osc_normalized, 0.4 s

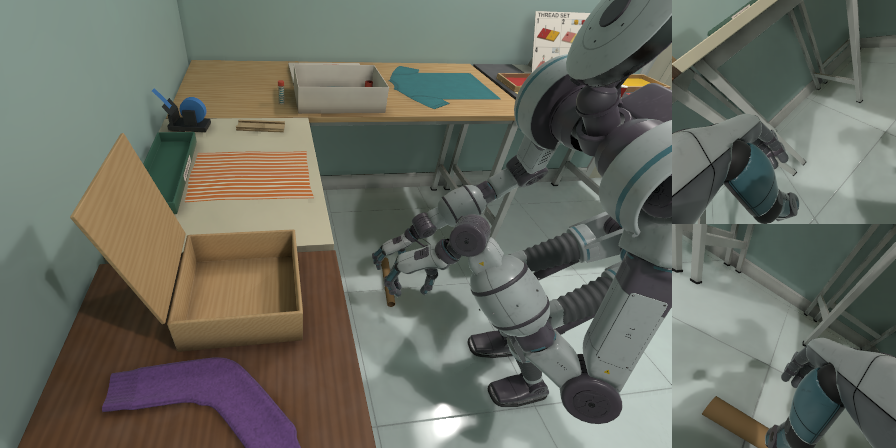R 402 -439 161, 0 0 -100, 100 -9 0, 75, tips 21 10 153, 30 105 155, 5 106 155. L 513 45 579, -9 2 -100, -97 24 9, 50, tips 22 -23 153, 30 -93 154, 6 -93 154. Base. Camera 846 712 1384, -12 -76 -64, -99 11 6

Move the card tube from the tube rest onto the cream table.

[-0.121, -0.164, -0.221, 0.000, 0.000, 0.000, -0.26, 0.000, 0.000, 0.000, 0.000, 0.000, 0.000, 0.000, 0.000, 0.000, 0.000, 0.000, 0.000, 0.000, 0.000, 0.000, 0.16, 0.000, 0.000, 0.000, 0.000, 0.000, 0.000, 0.000, 0.000, 0.000, 0.000, 0.000, 0.000]
